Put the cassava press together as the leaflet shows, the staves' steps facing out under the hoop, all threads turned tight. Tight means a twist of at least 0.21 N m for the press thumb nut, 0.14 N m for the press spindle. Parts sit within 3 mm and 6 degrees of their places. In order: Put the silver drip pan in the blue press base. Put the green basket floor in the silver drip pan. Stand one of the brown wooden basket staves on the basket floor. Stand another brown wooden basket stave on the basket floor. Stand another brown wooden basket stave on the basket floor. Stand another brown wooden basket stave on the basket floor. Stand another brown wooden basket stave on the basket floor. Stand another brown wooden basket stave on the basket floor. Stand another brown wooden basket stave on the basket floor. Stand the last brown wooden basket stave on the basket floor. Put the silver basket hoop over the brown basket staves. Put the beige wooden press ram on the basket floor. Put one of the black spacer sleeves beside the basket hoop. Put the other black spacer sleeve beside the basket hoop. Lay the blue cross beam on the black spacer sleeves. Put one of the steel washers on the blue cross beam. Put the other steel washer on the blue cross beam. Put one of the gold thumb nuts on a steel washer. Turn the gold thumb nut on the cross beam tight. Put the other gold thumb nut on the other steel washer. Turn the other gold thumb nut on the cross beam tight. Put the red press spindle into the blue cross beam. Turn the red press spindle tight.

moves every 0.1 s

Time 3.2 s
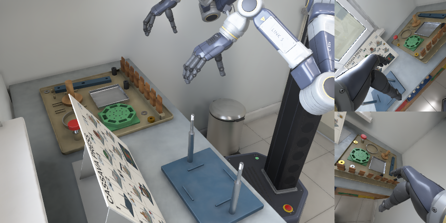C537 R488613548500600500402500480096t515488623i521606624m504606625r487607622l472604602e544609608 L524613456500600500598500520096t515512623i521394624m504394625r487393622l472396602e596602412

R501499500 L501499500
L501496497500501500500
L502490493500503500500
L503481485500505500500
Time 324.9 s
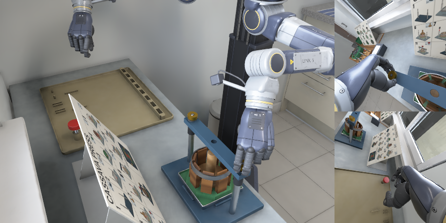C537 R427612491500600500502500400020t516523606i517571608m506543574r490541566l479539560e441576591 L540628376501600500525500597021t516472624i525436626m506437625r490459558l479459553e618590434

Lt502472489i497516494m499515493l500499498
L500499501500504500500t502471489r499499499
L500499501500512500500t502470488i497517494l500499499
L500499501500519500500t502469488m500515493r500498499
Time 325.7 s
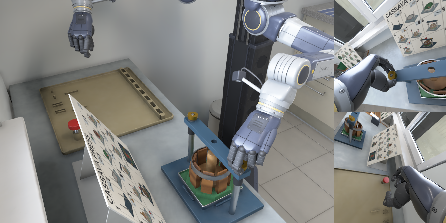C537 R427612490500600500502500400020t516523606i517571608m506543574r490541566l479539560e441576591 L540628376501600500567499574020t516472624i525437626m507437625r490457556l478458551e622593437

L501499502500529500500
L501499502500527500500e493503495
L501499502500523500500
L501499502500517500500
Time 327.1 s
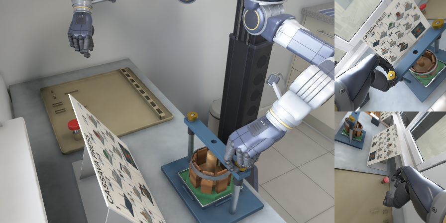C537 R427612490500600500502500400020t516523606i517571608m506543574r490541566l479539560e441576591 L540628376500600500598500518020t516472624i524436626m506437625r490457556l478458551e616596433

hold
hold
Lt501467486
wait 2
L501499502500507500500
L501499502500515500500e490496492
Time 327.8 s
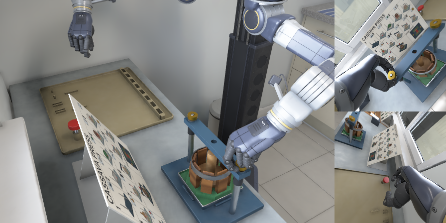C537 R427612491500600500502500400020t516523606i517571608m506543574r490541566l479539560e441576591 L540628376500600500599500514020t516472624i524436626m506437625r490457556l478458551e615596433

L501499502500519499500
L501499502500521499500
L501499502500520500500
L501499503500517500500t499467486m499516493
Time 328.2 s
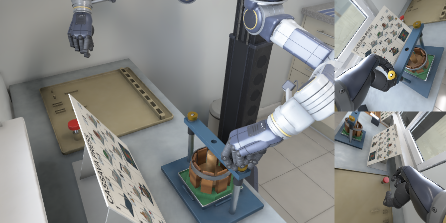C537 R427612490500600500502500400020t516523606i517571608m506543574r490541566l479539560e441576591 L540628376500600500599500485020t517472624i523436626m506437625r490457556l478458551e609595429

L501499503500510500500
hold
hold
hold
hold
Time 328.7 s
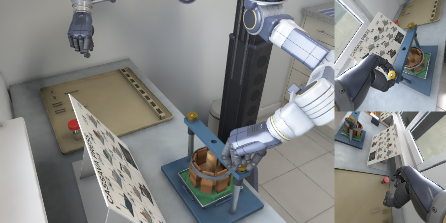C537 R427612490500600500502500400020t516523606i517571608m506543574r490541566l479539560e441576591 L539629376500600500597500476018t512471624i523436626m505439625r490457556l478458551e607594427

L502498503500506499500
L502498503500512499500e489492493
L502499504500514499500t505469487i497521492m501513494
L502499504500513499500
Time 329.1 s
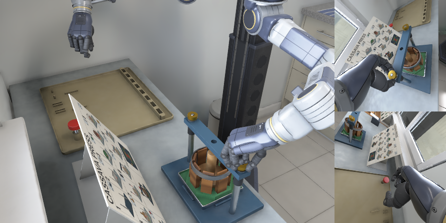C537 R427612490500600500502500400020t516523606i517571608m506543574r490541566l479539560e441576591 L539629376500600500593500463018t513470624i523435626m505439625r490457556l478458551e604592425

L503498504500508499500
hold
L503499504500501500500
hold
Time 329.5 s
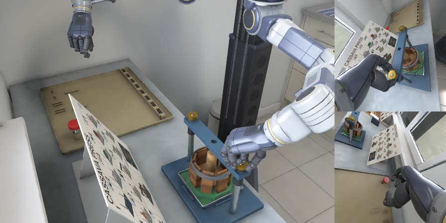C537 R427612490500600500502500400020t516523606i517571608m506543574r490541566l479539560e442576591 L539628376500600500590500457018t515471624i522435626m506440625r490457556l478458551e602592424

hold
hold
L501498502500500500500
hold
Li499522491m500511495
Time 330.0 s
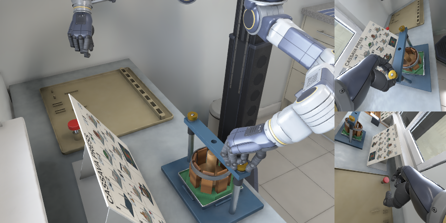C537 R427612490500600500502500400020t516523606i517571608m506543574r490541566l479539560e441576591 L539628375499600500590501457018t515471624i522435626m506440625r490457556l478458551e602592424

hold
L501499502500500500500
hold
hold
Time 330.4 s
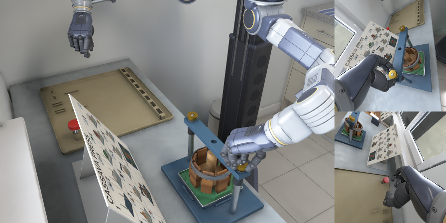C537 R427612490500600500502500400020t516523606i517571608m506543574r490541566l479539560e441576591 L539628375499600500590501457018t515471624i526436626m506440625r490457556l478458551e602592424

hold
Lt501477492i496515495m500508497
L502498504500501499500t500493498i499504499m500502499
L503498506500501498500t500501500i500499500m500499500
Lt500502500i501498500m500498500
Lt501503500i501497500m500498500
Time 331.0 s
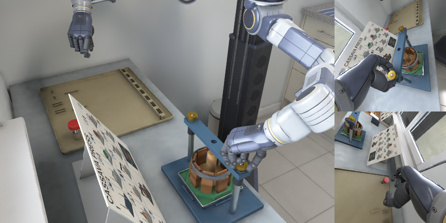C537 R427612490500600500502500400020t516523606i517571608m506543574r490541566l479539560e442576591 L539628376500600500590500456022t514473624i525434626m506437625r490457556l478458551e602592424

Lt501503500i500496500m500496499
Lt501506500i499494500m500492499r500501502l500500503
Lt500504500i498496499m500491499r500502506l501502505
Lt500502500m500494500r500502504l501503504
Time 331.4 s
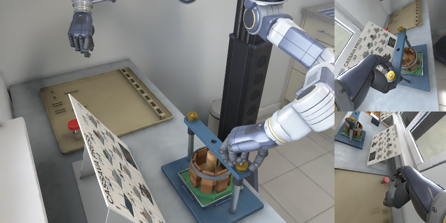C537 R427612491500600500502500400020t516523606i517571608m506543574r490541566l479539560e441576591 L540628377500600500590500456035t515478624i525428626m506429625r490458558l478459554e602592424

Li499500500m500499501r500503504l501502504
Lr500502503l500501504
Lr500501503l500500503
Lm500501500
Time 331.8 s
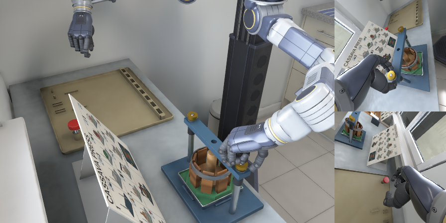C537 R427612490500600500502500400020t516523606i517571608m506543574r490541566l479539560e441576591 L540628376500600500590500456036t515479624i524428626m506427626r491461563l479461558e602592424

L500497501r500500502
L500494501r500499502
L500487502
L498483505t500505501i500495500m500495500
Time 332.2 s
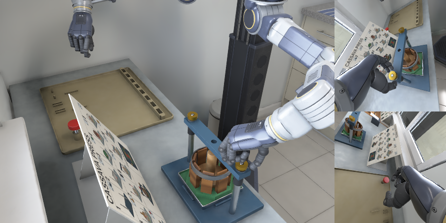C537 R427612490500600500502500400020t516523606i517571608m506543574r490541566l479539560e441576591 L540626376500600500590500456035t515479624i524428626m506428626r491460566l479461559e602590424

L489485514500498500500t500510501i500490500m500490500
L480489523500496500500t500509500e505500502
L470494534500494500500e507505504
L462498542500492500500e505510504
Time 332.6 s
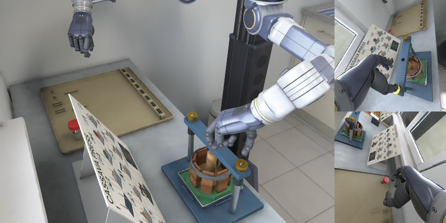C537 R427612491500600500502500400020t516523606i517571608m506543574r490541566l479539560e441576591 L531621385501600500592499461054t515488624i524419626m506418626r491460566l479461559e604590425

L458500546500492500500e499509501
L457499546500492500500e495506499
L456499546500491501500e490502496
L455499545500491501500e484498493
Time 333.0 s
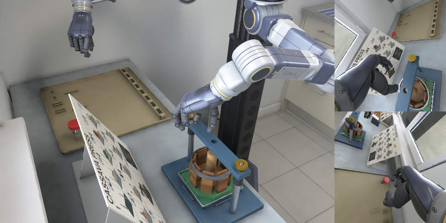C537 R427612491500600500502500400020t516523606i517571608m506543574r490541566l479539560e441576591 L514621402501600500596499472055t515488624i524418626m506418626r491460566l479461559e602593425

L453499543500492501500e476494490
L452499541500492501500e470492489
L451500539500491501500e464491489
L449499538500491500500e458487489
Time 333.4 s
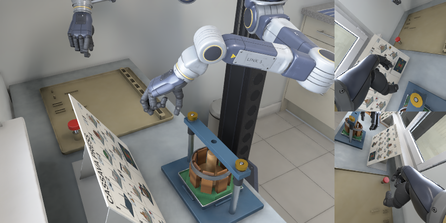C537 R427612491500600500502500400020t516523606i517571608m506543574r490541566l479539560e441576591 L490621423501600500599499486055t515488624i524418626m506418626r491460566l479461559e590589420

L448499536500491500500e451486491
R502499502 L448499536500491501500e446488496
R505501503500504500500 L448499535500491501500e443489501
R510504505500510500500 L448499535500491501500e443487505
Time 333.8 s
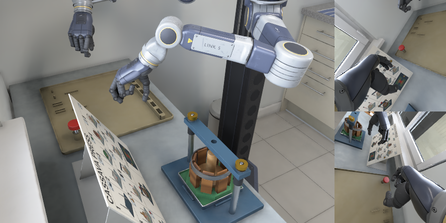C537 R428612491500600500500500400020t516523606i517571608m506543574r490541566l479539560e442575592 L466621438501600500600499499055t515488624i524418626m506418626r491460566l479461559e567583418

R517509508500516500500e501501504 L448500535500491501500e440488511
R523510510500522500500e505485518 L448500534499491500500e439491516
R527512512499526501500e506474516 L448505531499491500500e441495523
R530514514500529500500 L449512528500491501500e445501527
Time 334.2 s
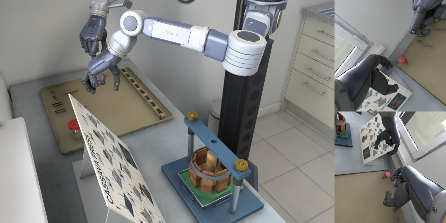C537 R437617495499600500469500405020t516523606i517571608m506543574r490541566l479539560e444569598 L443622453501600500599499512055t515488624i524418626m506418626r491460566l479461559e541579425

R531514513500530500500e501488500 L451525520500492501500e452509529
R531515511500530500500e500485488 L454537510500493501500e459517531
R531515510500530499500e499484478 L460546502500495501500e467522530
R529514511500530499500e497491472 L467549496499496500500
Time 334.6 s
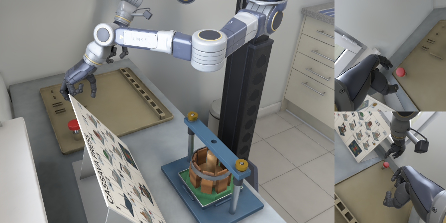C537 R450624501500600501431500428020t516523606i517571608m506543574r490541566l479539560e444562594 L422637459501600501598499522055t515488624i524418626m506418626r491460566l479461559e522584437

R528512510500528500500e496496467 L475545494499497500500
R525510509500524500500e497499466 L483537496500497501500
R518508507500518500500e498501473 L492528497
R512505505500512500500 L499520497
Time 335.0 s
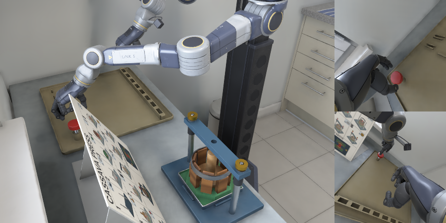C537 R459628504500600500411500454020t516523606i517571608m506543574r490541566l479539560e443561582 L413652458501600501597499525055t515488624i524418626m506418626r490460566l479461559e515592447

L501511498
R503500501
hold
L502499500
hold
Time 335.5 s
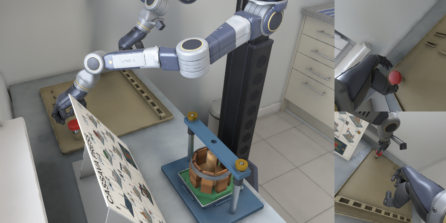C537 R461629505500600500408500461020t516523606i517571608m506543574r490541566l479539560e443561580 L413656457501600500597499526055t515488624i524418626m506418626r491460566l479461559e515594447

hold
hold
R501500500
L502499499
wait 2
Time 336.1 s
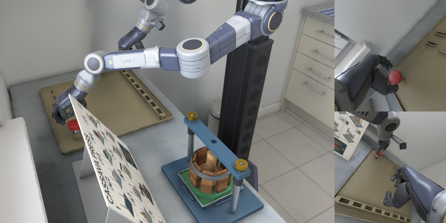C537 R461629505500600500408500461020t516523606i517571608m506543574r490541566l479539560e443561580 L413656457501600500597499526055t515488624i524418626m506418626r491460566l479461559e515594447

L502500500
L502505500499500501500
L503510499t500494500i500504500m500505500
L502512499t500493500i500505500
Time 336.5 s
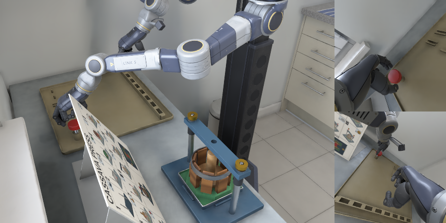C537 R461629505500600500408500461020t516523606i517571608m506543574r490541566l479539560e443561580 L413659457500600500597500526053t515487624i524419626m506419626r490460566l479461559e516595447

L501511499i500505500m500505500
L502507501t500496500i500505500m500506500
Lt500497500i500505500m500506500
Lt500501500i500501500m500506500
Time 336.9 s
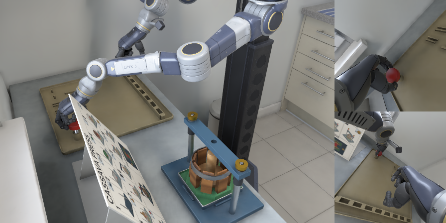C537 R461629505500600500408500461020t516523606i517571608m506543574r490541566l479539560e443561580 L413662456500600500597500526042t515483624i524424626m506426626r491460566l479461559e516597447

Lt500496499i500502499m500502499
Lt501486498i499506499m500504498r500500498l500500498
Lt502478496i499510498m500508497r500500497
Lt502478495i499511498m500509497l501500497
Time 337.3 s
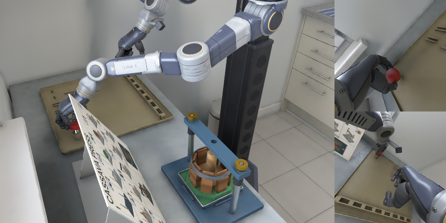C537 R461629505500600500408500461020t516523606i517571608m506543574r490541566l479539560e443561580 L413662456500600499597500526040t515481624i524425625m506427625r491460564l478461558e516597447

Lt502478495i499512498m500511497r500500497
L501498500r500500497l501499498
L501491500t501479495i498513498l500499498
L502481500r499500497l500500498
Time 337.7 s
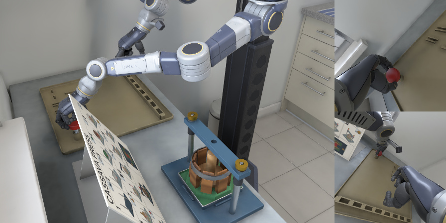C537 R461629505500600500408500461020t516523606i517571608m506543574r490541566l479539560e443561580 L413661456500600500597500526039t515480624i524425625m506427625r491460561l479460555e516596447

L509468499500499500500l500500498
L517458498500497500500r500499497l500499498e512478481
L529453495500495500500e520475474
L539453493500494500500e527475471
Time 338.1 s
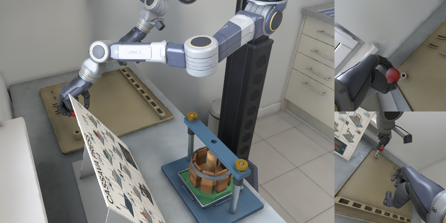C537 R461629505500600500408500461020t516523606i517571608m506543574r490541566l479539560e443561580 L418647456499600499596501529039t515481624i524425626m506427625r490460558l479459553e521588438

L543454492500493500500r500499499l500499498e529476473
L543454492500493499500e527476477
L542454493501493499500e527475482
L542454493501493499500r499499499e529474484
